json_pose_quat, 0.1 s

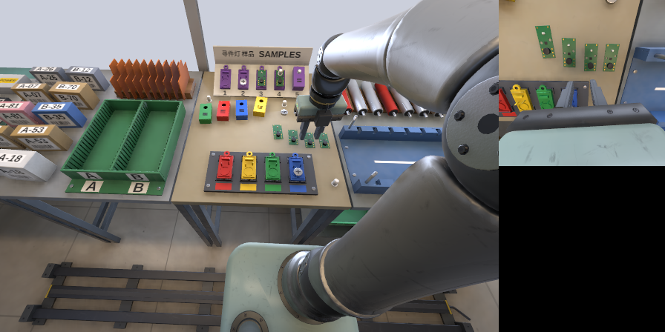R 400 1 71, -1 0 -100, 11 -99 0, 31. Camera 2 153 513, 54 3 -84, 5 -100 0
{"arm": {"position": [0.400, 0.001, 0.071], "rotation": [0.001, -0.998, -0.056, 0.004], "gripper": 0.031}}

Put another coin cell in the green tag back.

{"arm": {"position": [0.446, -0.014, 0.069], "rotation": [0.001, -0.997, -0.078, -0.001]}}
